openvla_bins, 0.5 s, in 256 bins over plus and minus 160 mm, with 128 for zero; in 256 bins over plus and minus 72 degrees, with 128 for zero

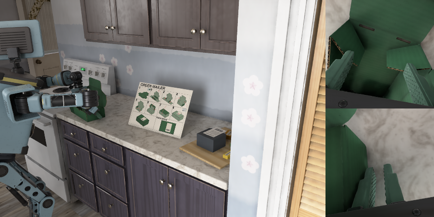R -451 58 2018, 42 59 69, 70 28 -66, 14. L -609 -42 2154, 19 96 18, 69 -27 67, 76. Base. Camera 765, -3 -94 -35

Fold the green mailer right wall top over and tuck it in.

127 114 123 128 128 128 32 128 128 128 128 128 128 176 128 128 128
